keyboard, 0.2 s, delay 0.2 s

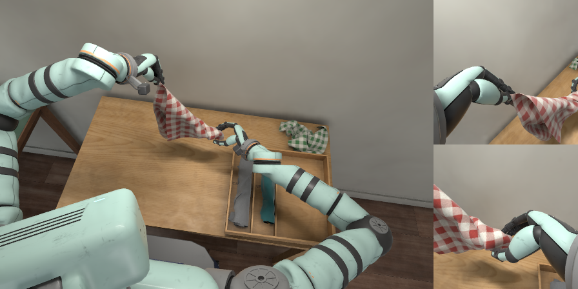R 30 766 439, -82 54 19, 22 -2 98, 32, tips 13 17 104, 17 62 105, 3 62 105. L -129 560 474, 24 97 7, -30 14 -94, 0, tips 12 -41 104, 19 -43 106, 3 -38 105. Base. Camera 985, 3 88 47, 100 -3 0

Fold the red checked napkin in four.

R> d8 f1 s5 j2 z8 index 0 2 0 middle 0 2 0 L> d1 r7
